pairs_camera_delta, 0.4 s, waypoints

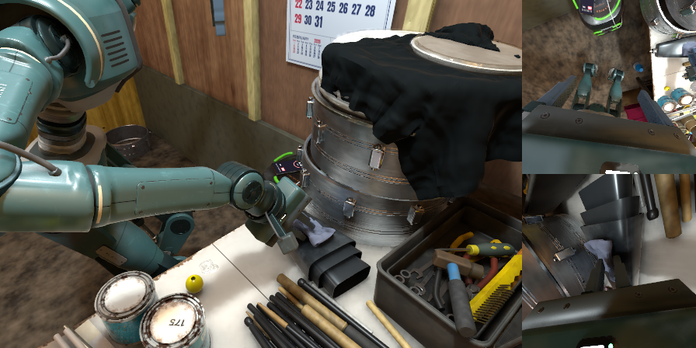R 84 107 615, 56 43 70, -64 77 4, 18. L -98 -344 729, 2 82 57, 19 55 -81, 110. Camera 516, -2 -82 -57

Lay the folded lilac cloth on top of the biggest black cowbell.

R: position x=-7 y=-5 z=-8 rotation rx=-0.2 ry=+0.0 rz=+0.1 grip=+1
